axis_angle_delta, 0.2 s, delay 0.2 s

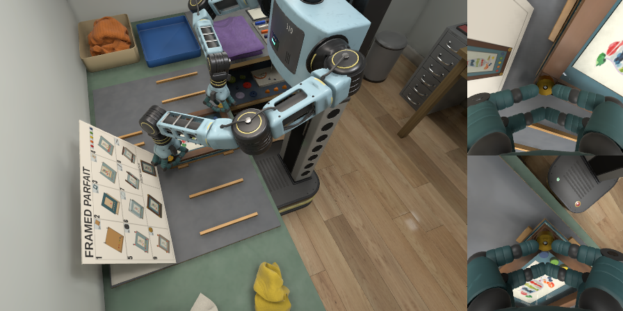R 323 -76 833, 6 7 -100, -70 71 0, 14, tips 19 -15 107, 19 16 107, -19 5 107, -19 -5 107. L 554 111 833, -5 7 -100, -88 -48 0, 15, tips 19 16 107, 19 -15 107, -19 -4 108, -19 5 107. Base. Camera 510 644 1636, -18 -51 -84, -94 34 -1

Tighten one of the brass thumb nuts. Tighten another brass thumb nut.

right position: 0.3 -0.4 -0.3; rotation: 0.03 -0.02 -1.00 13.4; gripper: 0.0; thumb: 0.0 0.9 -0.6; index: 0.0 -1.5 -1.1; middle: 0.0 -1.3 -1.2; ring: 0.0 1.4 -1.2
left position: 0.4 0.2 -0.4; rotation: 0.02 0.03 -1.00 13.5; gripper: 0.0; thumb: 0.0 -0.9 -0.6; index: 0.0 1.5 -1.1; middle: 0.0 1.5 -1.3; ring: 0.0 -1.4 -1.2
base: 0.0 0.0 0.0
